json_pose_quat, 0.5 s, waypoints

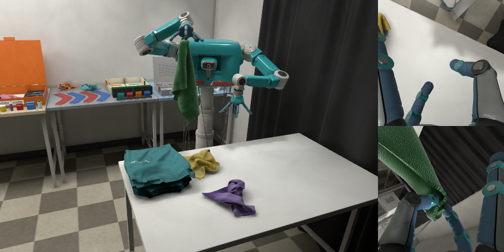R 516 -148 1469, 91 3 -42, 42 2 91, 1, tips 0 -9 121, 85 0 117, 0 6 119, -75 0 122. L 396 166 1028, 0 -1 -100, -100 -3 0, 40, tips 0 27 123, 95 0 110, 0 -26 123, -94 0 111. Base. Camera 2011 -88 1615, -92 -2 -39, -3 100 3
{"right": {"position": [0.516, -0.148, 1.469], "rotation": [0.375, 0.583, 0.608, 0.387], "gripper": 0.001, "thumb": [0.000, -0.009, 0.121], "index": [0.085, 0.000, 0.117], "middle": [0.000, 0.006, 0.119], "ring": [-0.075, 0.000, 0.122]}, "left": {"position": [0.396, 0.166, 1.028], "rotation": [0.003, 0.717, -0.697, 0.003], "gripper": 0.040, "thumb": [0.000, 0.027, 0.123], "index": [0.095, 0.000, 0.110], "middle": [0.000, -0.026, 0.123], "ring": [-0.094, 0.000, 0.111]}, "base": [0.000, 0.000, 0.000]}

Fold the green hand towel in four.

{"right": {"rotation": [0.375, 0.582, 0.608, 0.388], "gripper": 0.000, "thumb": [0.000, 0.009, 0.108], "index": [0.085, 0.000, 0.118], "middle": [0.000, -0.018, 0.100]}, "left": {"rotation": [0.004, 0.715, -0.699, 0.002], "index": [0.097, 0.000, 0.108], "ring": [-0.097, 0.000, 0.107]}, "base": [0.034, -0.007, 0.250]}
